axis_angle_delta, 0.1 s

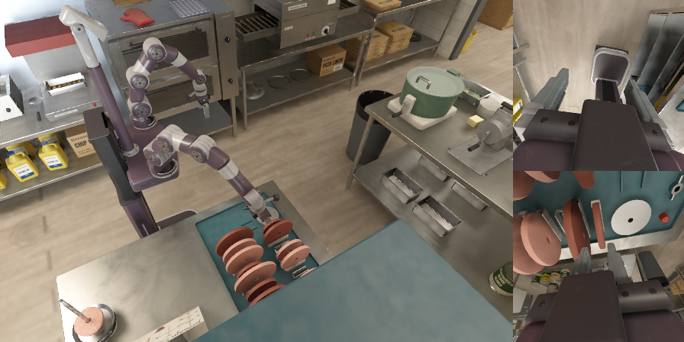R 404 -581 188, 32 2 -95, -5 100 0, 30. L 398 186 288, 0 0 -100, 0 -100 0, 94. Base. Camera 6 -1264 1398, 30 59 -75, 89 -46 0

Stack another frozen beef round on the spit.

right position: 0.0 0.0 0.0; rotation: -0.28 -0.96 0.09 0.3
left position: -0.1 0.1 0.0
base: 0.0 0.0 0.0
